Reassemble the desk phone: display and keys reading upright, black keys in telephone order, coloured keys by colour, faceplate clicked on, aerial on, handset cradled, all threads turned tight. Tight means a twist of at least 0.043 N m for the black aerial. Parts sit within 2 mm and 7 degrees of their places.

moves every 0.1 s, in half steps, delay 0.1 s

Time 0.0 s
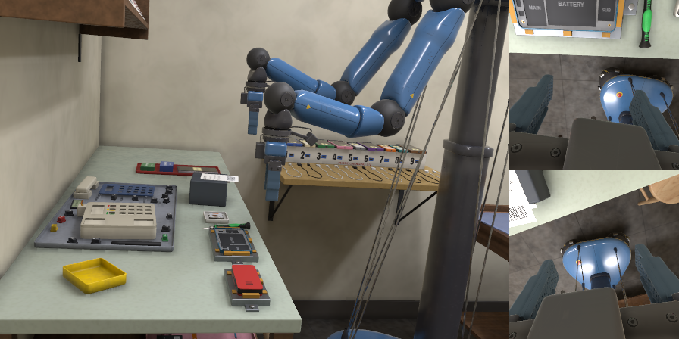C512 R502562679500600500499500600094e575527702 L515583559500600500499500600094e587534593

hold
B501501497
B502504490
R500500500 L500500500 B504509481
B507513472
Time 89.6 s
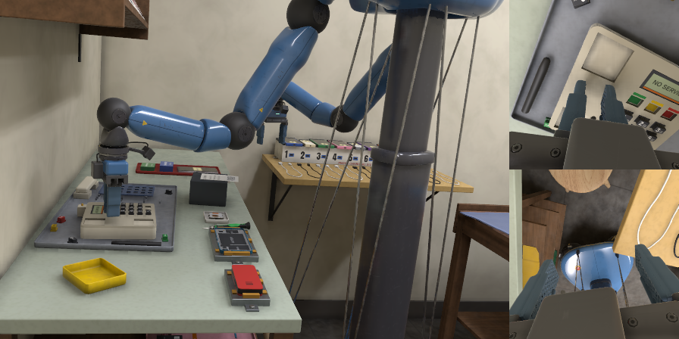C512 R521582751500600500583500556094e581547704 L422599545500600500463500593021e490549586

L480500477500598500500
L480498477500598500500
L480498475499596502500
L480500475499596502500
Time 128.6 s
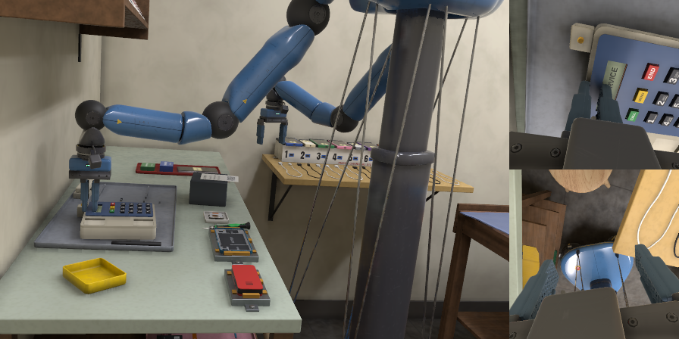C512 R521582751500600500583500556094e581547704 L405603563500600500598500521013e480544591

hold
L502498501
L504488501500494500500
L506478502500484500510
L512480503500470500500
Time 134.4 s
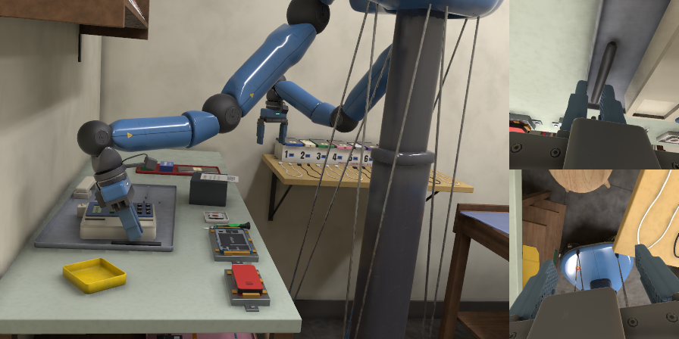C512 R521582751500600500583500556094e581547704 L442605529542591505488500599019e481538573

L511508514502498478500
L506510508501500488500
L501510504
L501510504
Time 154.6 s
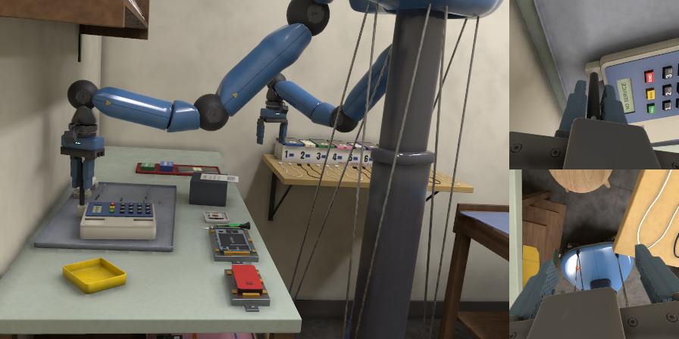C512 R521582751500600500583500556094e581547704 L396593575500600500599500488021e473540596

L500498500500394500500
L500500500500394500500
L502500501500396500500
L502500501500396500500
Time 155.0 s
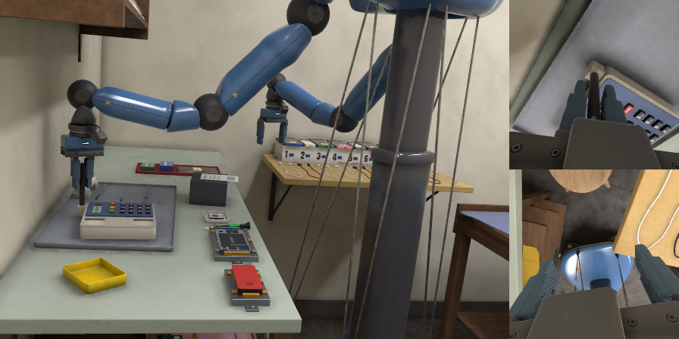C512 R521582751500600500583500556094e581547704 L396593575500600500583500556021e473540596

L500500500500394500500
L500498500500394500500
L501498498500396500500
L501500498500394500500
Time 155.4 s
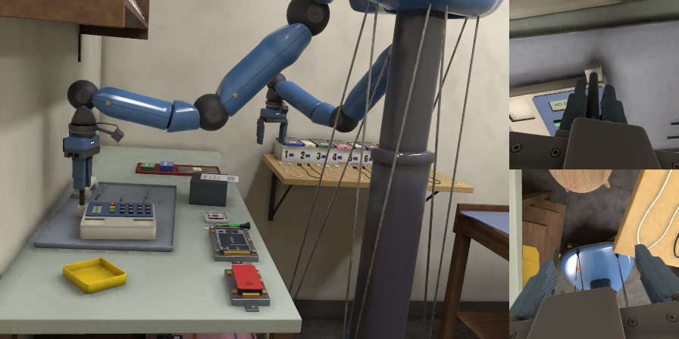C512 R521582751500600500583500556094e581547704 L396593575500600500506500600021e473540596

L500500500500394500500
L500500500500396500500
L500500500500396500500
L500498500500394500500
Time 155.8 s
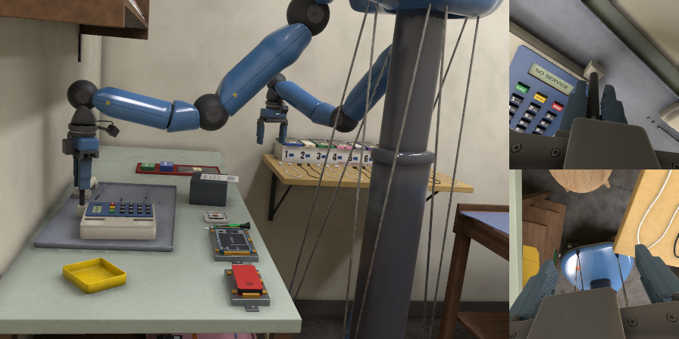C512 R521582751500600500583500556094e581547704 L396593575500600500439500579021e473540595

L502498501500394500500
L502500501500396500500
L500500500500396500500
L500498500500398500500
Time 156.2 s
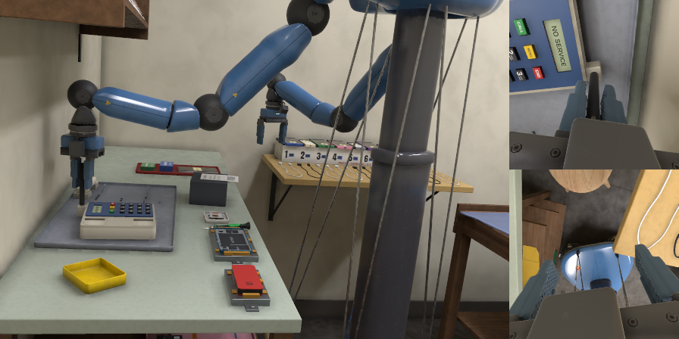C512 R521582751500600500583500556094e581547704 L396593575500600500400500500021e473540595

L500498500500412500500
L500500500500432500497
L500500500499462502500
hold
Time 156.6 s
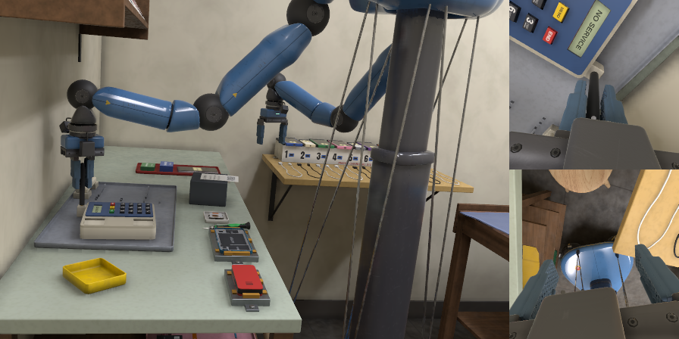C512 R521582751500600500583500556094e581547704 L396593575500600500422500438021e473540595

hold
hold
L500500500500500500497
hold
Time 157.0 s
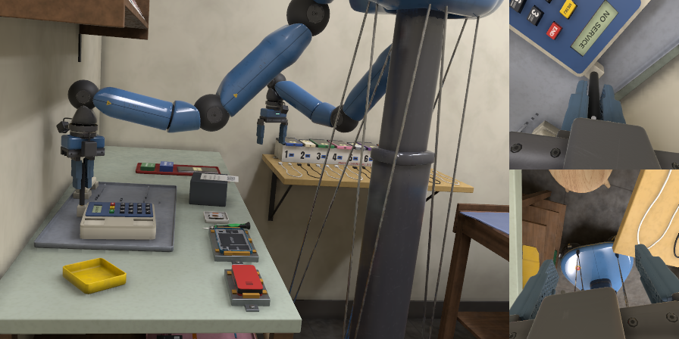C512 R521582751500600500583500556094e581547704 L396593575500600500425500434018e473540596

L500498500500500500497
hold
L501498498500500500497
hold
hold
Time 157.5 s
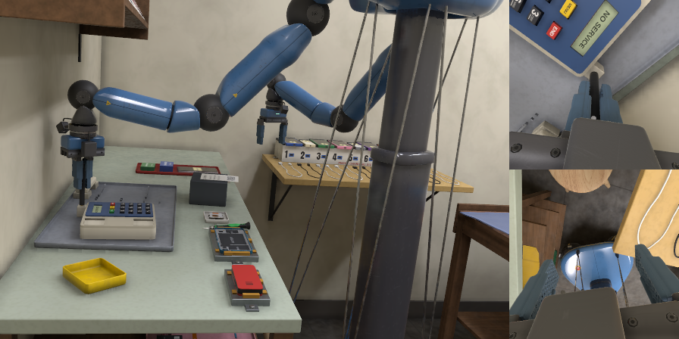C512 R521582751500600500583500556094e581547704 L396593575500600500425500434013e473540596

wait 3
L500500500500528500500
L500502500500558500500
L500502500498580499500
L500502500498598499500
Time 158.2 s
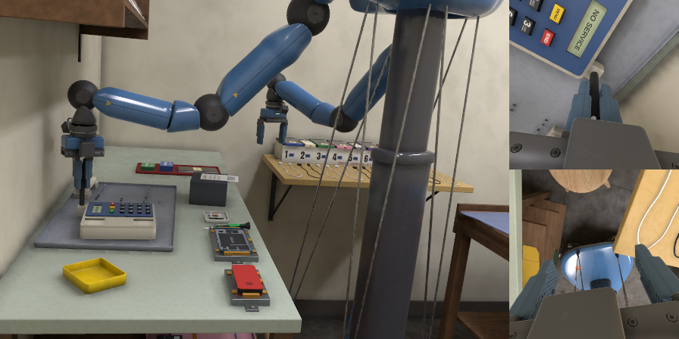C512 R521582751500600500583500556094e581547704 L396593575500600500413500451013e473540595

L500502500500604500500
L501502498500604500500
L501502498500606500500
L500502500500606500500
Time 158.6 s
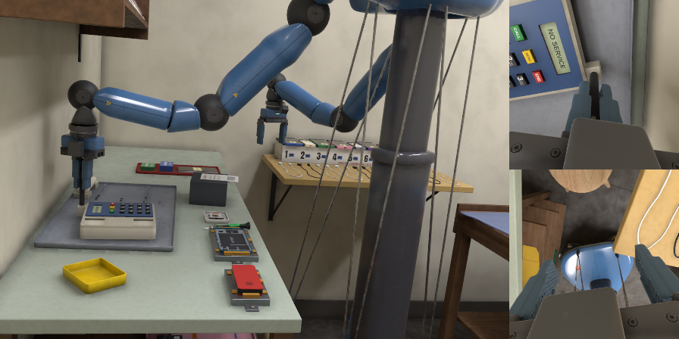C512 R521582751500600500583500556094e581547704 L396593575500600500401500517013e473540596

L500502500500604500500
L500502500500606500500
L500502500500606500500
L500502500500606500500
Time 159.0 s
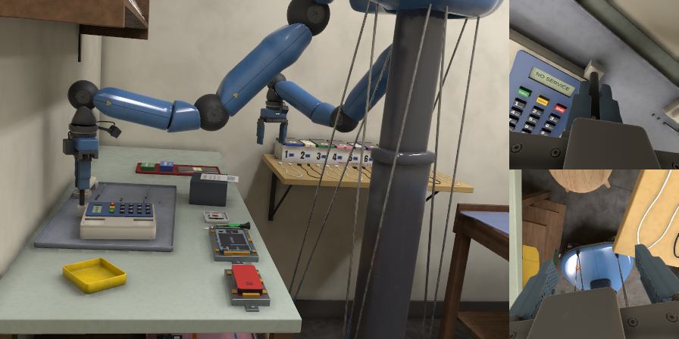C512 R521582751500600500583500556094e581547704 L396593575500600500454500589013e473540595

L500502500500606500500
L500502500500604500500
L500502500500604500500
L500502500500606500500
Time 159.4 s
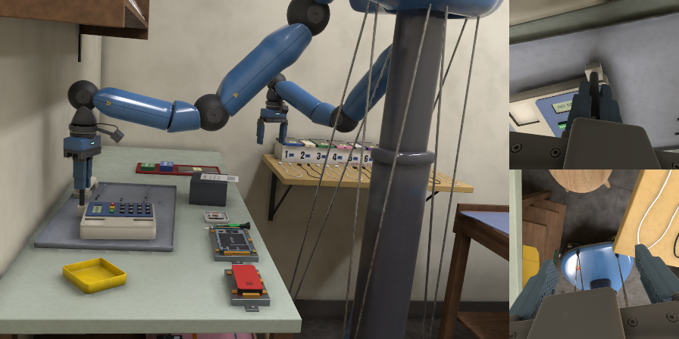C512 R521582751500600500583500556094e581547704 L396593575500600500533500595013e473540595

L499502502500606500500
L499502502500606500500
L499502502500606500500
L499502502500606500500
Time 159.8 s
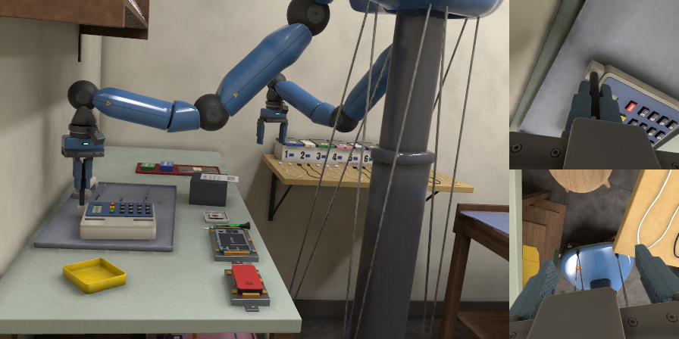C512 R521582751500600500583500556094e581547704 L396593575500600500587500550013e473540595

L499502502500606500500
L499502502500602500500
L499502502500586500500
L500502500500566500500
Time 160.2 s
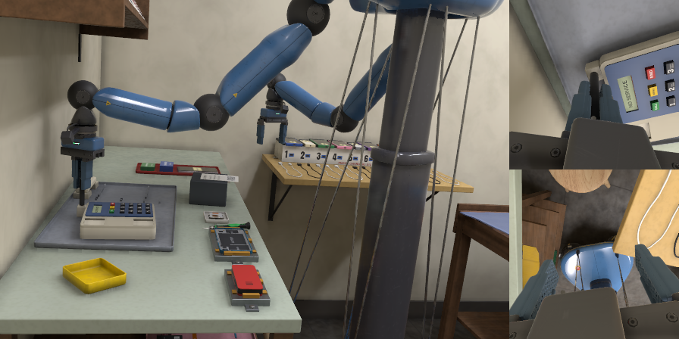C512 R521582751500600500583500556094e581547704 L396593575500600500596500471013e473540595

L502502501500538500500
hold
hold
L501502502500500500508
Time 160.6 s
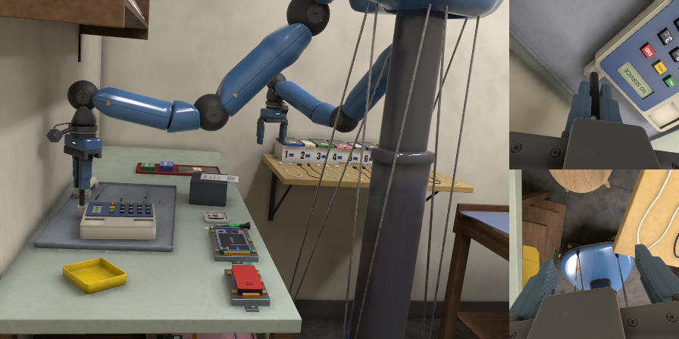C512 R521582751500600500583500556094e581547704 L396593575500600500576500435013e473540595

hold
hold
hold
L500500500500494500500
L498496499500472500500
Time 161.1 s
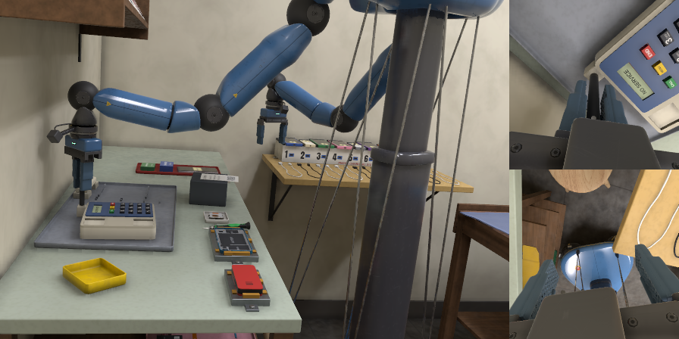C512 R521582751500600500583500556094e581547704 L396593575500600500576500435021e473540596

L501496498500444500500
L501496498500420500500
L500498500500404500500
L500500500500396500500
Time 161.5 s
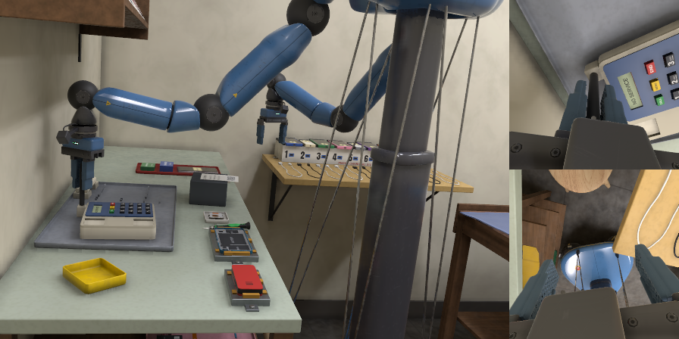C512 R521582751500600500583500556094e581547704 L396593575500600500595500469021e473540596

L502500501500394500500
L500500500500396500500
L500498500500394500500
L500498500500394500500
